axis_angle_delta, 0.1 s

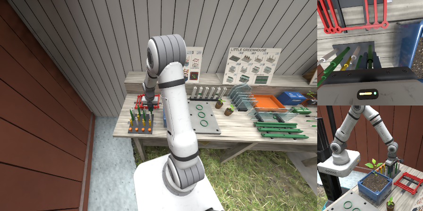R 527 19 95, -1 0 -100, -35 -94 0, 14. Base. Head -18 48. Camera -1 126 735, 64 -21 -74, -31 -95 0

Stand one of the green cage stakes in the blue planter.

position: 0.0 0.0 2.6; rotation: 0.00 -0.07 -1.00 0.5; gripper: 0.0
base: 0.0 0.0 0.0
head: 0.1 0.0
